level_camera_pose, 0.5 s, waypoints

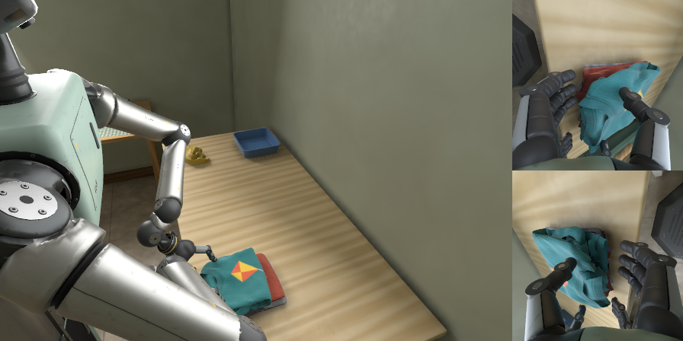R -136 819 477, 50 84 21, -80 54 -27, 65, tips 0 -42 145, 23 41 147, 0 40 147, -23 40 147. L -174 819 622, 52 84 16, 78 -55 31, 65, tips 0 42 145, 23 -40 147, 0 -40 147, -23 -41 147. Base. Camera 897, 0 57 82, 100 0 0
R466705369550584521420554473065t500500500i500500500m500500500r500500500 L456705406552584516578445531065t500500500i500500500m500500500r500500500 B500500500

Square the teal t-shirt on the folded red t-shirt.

R466705369553582522422557474065 L458705405555582517576443530063t500499500i500501500m500501500r500501500
